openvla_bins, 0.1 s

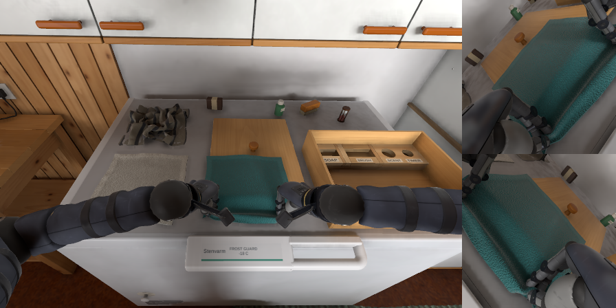R 145 161 586, -3 70 71, -33 -68 66, 0, tips 15 38 125, 24 52 126, 6 53 125, -10 40 63, -21 39 57. L -59 156 586, -1 71 71, -36 66 -66, 0, tips 14 -39 125, 24 -52 126, 6 -52 125, -10 -40 63, -21 -40 57. Base. Head 0 45. Camera 542, 2 -71 -71

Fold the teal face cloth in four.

128 127 127 128 128 128 0 128 128 128 128 128 128 128 128 128 128 128 127 128 128 128 128 127 128 128 128 128 0 128 128 128 128 128 128 128 128 128 128 128 128 128 128 128 128 128 128 128 128
